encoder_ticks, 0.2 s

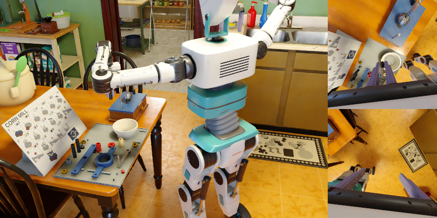R joints -9 128 32 100 -49 100 -152, 364 -355 1215, 0 0 -100, 0 -100 0, 128. L joints 82 79 -72 107 92 -100 19, 395 423 1004, -1 0 -100, -16 -99 0, 17. Torso joints 391. Base. Camera -1022 916 1732, 76 -43 -49, -51 -86 -3
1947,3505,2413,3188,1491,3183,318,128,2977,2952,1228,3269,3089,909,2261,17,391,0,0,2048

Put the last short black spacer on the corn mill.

1947,3504,2412,3188,1492,3183,318,128,3043,2858,1200,3225,3096,879,2234,0,391,0,0,2048
